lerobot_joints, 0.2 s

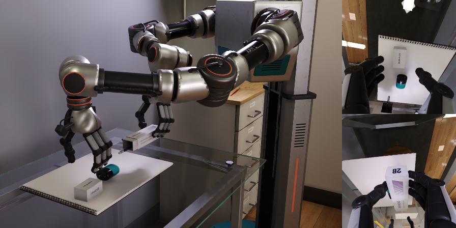R joints 82 -8 -99 97 67 -77 -26, 470 209 116, 18 18 -97, -70 72 0, 37, tips 0 -29 145, 23 26 146, 0 26 147, -23 26 147. L joints 67 37 -49 49 -118 99 -36, 680 399 111, -5 -6 -100, 77 -63 0, 71, tips 0 47 145, 23 -42 147, 0 -41 147, -23 -41 146. Torso joints 666. Base. Camera 699 1393 513, -23 -93 -27, -97 24 1
{"right_j1.pos": 81.7, "right_j2.pos": -8.4, "right_j3.pos": -98.6, "right_j4.pos": 96.9, "right_j5.pos": 67.4, "right_j6.pos": -77.0, "right_j7.pos": -25.5, "right_grip.pos": 29, "right_thumb_x.pos": 0.0, "right_thumb_y.pos": -29.2, "right_thumb_z.pos": 144.7, "right_index_x.pos": 23.0, "right_index_y.pos": 25.7, "right_index_z.pos": 146.3, "right_middle_x.pos": 0.0, "right_middle_y.pos": 25.6, "right_middle_z.pos": 146.7, "right_ring_x.pos": -23.0, "right_ring_y.pos": 26.2, "right_ring_z.pos": 146.7, "left_j1.pos": 66.8, "left_j2.pos": 37.2, "left_j3.pos": -49.1, "left_j4.pos": 48.5, "left_j5.pos": -117.7, "left_j6.pos": 99.0, "left_j7.pos": -35.9, "left_grip.pos": 56, "left_thumb_x.pos": 0.0, "left_thumb_y.pos": 47.1, "left_thumb_z.pos": 144.9, "left_index_x.pos": 23.0, "left_index_y.pos": -41.7, "left_index_z.pos": 146.7, "left_middle_x.pos": 0.0, "left_middle_y.pos": -41.3, "left_middle_z.pos": 146.8, "left_ring_x.pos": -23.0, "left_ring_y.pos": -41.0, "left_ring_z.pos": 146.4, "t1.pos": 666.0, "forward.pos": 0.0, "left.pos": 0.0, "turn_left.pos": 0.0}

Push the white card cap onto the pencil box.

{"right_j1.pos": 81.7, "right_j2.pos": -8.4, "right_j3.pos": -98.6, "right_j4.pos": 97.0, "right_j5.pos": 67.4, "right_j6.pos": -77.0, "right_j7.pos": -25.5, "right_grip.pos": 18, "right_thumb_x.pos": 0.0, "right_thumb_y.pos": -24.0, "right_thumb_z.pos": 143.4, "right_index_x.pos": 23.0, "right_index_y.pos": 23.7, "right_index_z.pos": 145.8, "right_middle_x.pos": 0.0, "right_middle_y.pos": 21.7, "right_middle_z.pos": 145.8, "right_ring_x.pos": -23.0, "right_ring_y.pos": 23.7, "right_ring_z.pos": 145.9, "left_j1.pos": 67.1, "left_j2.pos": 37.0, "left_j3.pos": -49.2, "left_j4.pos": 47.7, "left_j5.pos": -118.2, "left_j6.pos": 98.4, "left_j7.pos": -36.3, "left_grip.pos": 56, "left_thumb_x.pos": 0.0, "left_thumb_y.pos": 48.9, "left_thumb_z.pos": 145.3, "left_index_x.pos": 23.0, "left_index_y.pos": -40.7, "left_index_z.pos": 146.7, "left_middle_x.pos": 0.0, "left_middle_y.pos": -40.2, "left_middle_z.pos": 146.8, "left_ring_x.pos": -23.0, "left_ring_y.pos": -40.0, "left_ring_z.pos": 146.4, "t1.pos": 666.0, "forward.pos": -0.1, "left.pos": 0.1, "turn_left.pos": 0.0}
